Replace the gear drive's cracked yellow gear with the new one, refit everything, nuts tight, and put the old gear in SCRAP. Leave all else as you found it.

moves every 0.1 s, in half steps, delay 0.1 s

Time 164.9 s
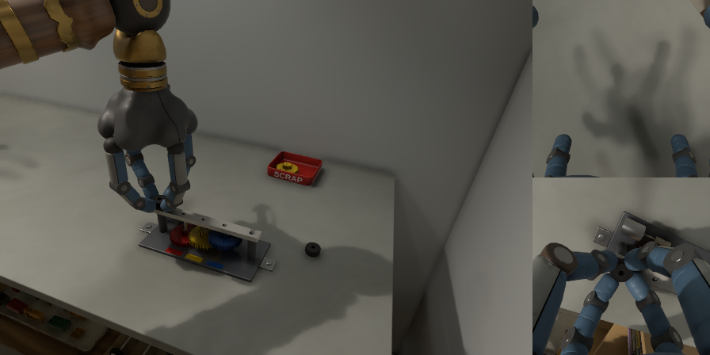C530 R461573359500600500564500423018t500481678i519499678m501519678r481501678e382517292 L326559412563569463479469407195t500610679i610500679m500390679r390500679e235516344

R498498498500596500500
R498498498500596500500t501514492i481502489m498480488r520498488
R498498498500594500500t500504498i494501497m500494497r506499497
R498498498500590500500t500499500i501500500m500501500r499500500
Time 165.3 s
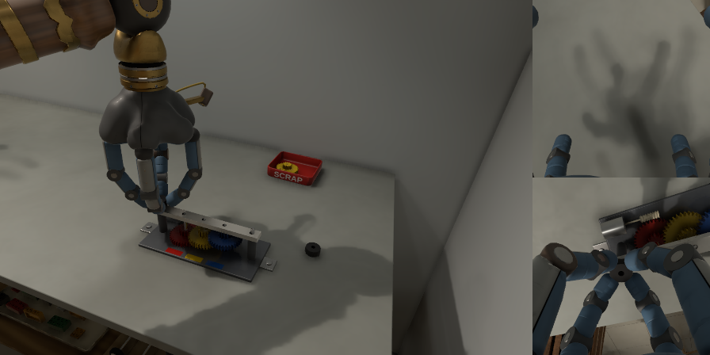C530 R461573359500600500505500400019t500481678i519500678m501519678r481501679e382517292 L326559412563569463479469407195t500610679i610500679m500390679r390500679e235516344

R498498498500562500500t500499500i501500500m500501500r499500500
Rt500499500i502500500m500502500r499500500
Rt500498499i502501499m500502499r498500499
R498500500500500498500t500494499i506501499m500506499r493500499
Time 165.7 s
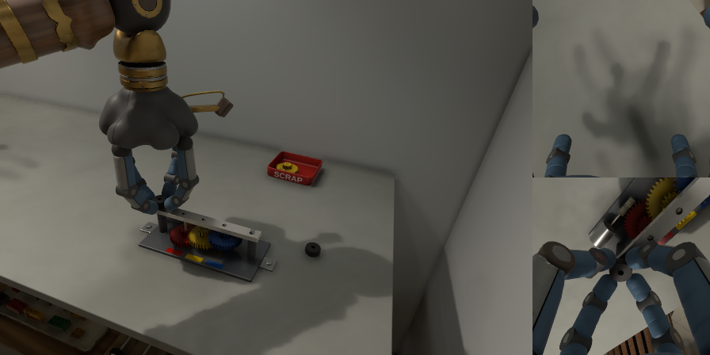C530 R461573359499600500460500408023t500478679i521499678m501521679r479501679e381517293 L326559411563569463479469407195t500610679i610500679m500390679r390500679e235516344

Rt500493499i506501500m499506500r492499499
Rt500496500i504500501m499505501r495499500
R498496498500496500500t500499501i502500501
R498498498500466500500i501500501r500500501
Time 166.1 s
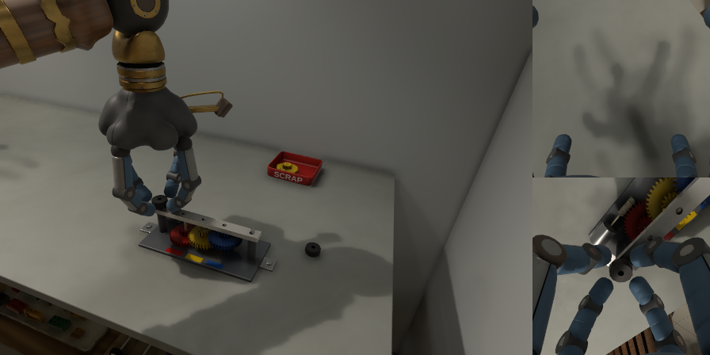C530 R461573359500600500460500408035t500472678i527500678m501526678r472500678e381517292 L326559411563569463479469407195t500610679i610500679m500390679r390500679e235516344

R500498498500430500500
R500498500500412500500
R498498500500406500500e509500495
R498498498500406500500
